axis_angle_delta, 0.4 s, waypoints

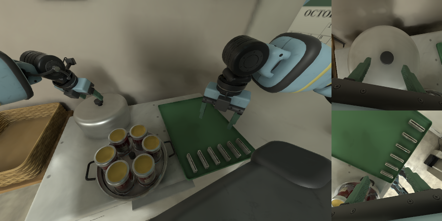R 351 -301 208, 0 0 -100, -82 -57 0, 84. L 709 99 188, 42 -24 -88, -52 -86 -1, 74. Base. Camera 175 -34 499, 67 -30 -68, -41 -91 0

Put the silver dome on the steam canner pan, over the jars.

right position: 0.0 0.0 0.0
left position: 2.0 -1.2 -4.5; rotation: -0.91 0.41 0.00 0.5
base: 0.0 0.0 0.0
